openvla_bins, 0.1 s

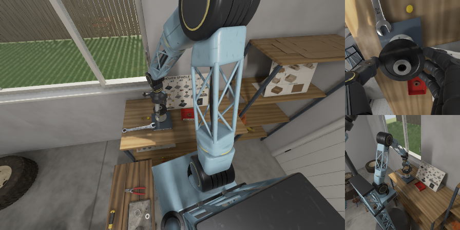R -95 -52 872, 1 59 81, 12 -80 59, 95, tips 0 -61 176, 30 50 178, 0 57 178, -30 49 178. Camera 854, 0 -60 -80

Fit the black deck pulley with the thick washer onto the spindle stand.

128 132 134 128 128 128 134 128 128 128 128 128 128 128 128 128 128 128 128
